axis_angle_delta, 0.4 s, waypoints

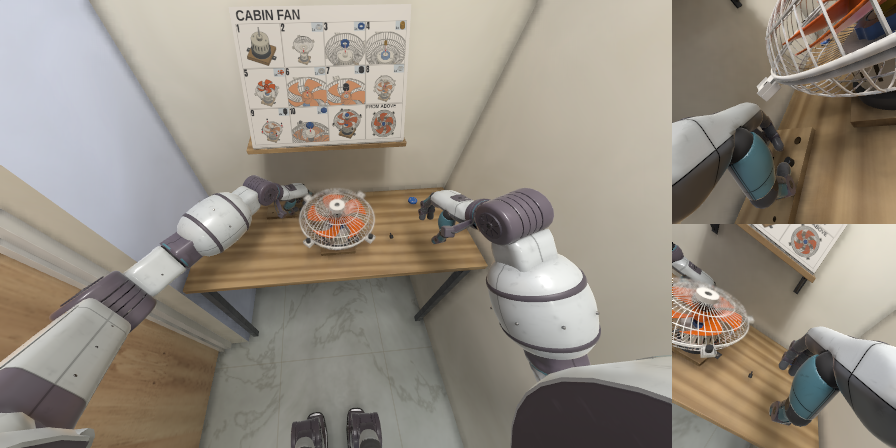R 510 -314 229, 12 -1 -99, 99 1 12, 58, tips 22 19 153, 34 97 155, 9 97 155. L 805 87 34, 23 0 -97, -64 76 -15, 11, tips 24 -36 133, 26 -81 136, 9 -54 93. Base. Head -5 51. Camera 141 -7 732, 62 -6 -78, -9 -100 0

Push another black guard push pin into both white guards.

right position: 0.0 0.0 0.0; thumb: 0.0 0.0 0.0; index: 0.0 0.0 0.0; middle: 0.0 0.1 0.0
left position: 0.1 0.0 -2.0; rotation: -0.06 -0.80 -0.60 0.8; gripper: 1.1; thumb: 0.0 0.0 0.0; index: 0.0 0.0 0.0; middle: 0.0 0.0 0.0
base: 0.0 0.0 -0.1
head: 0.1 0.0
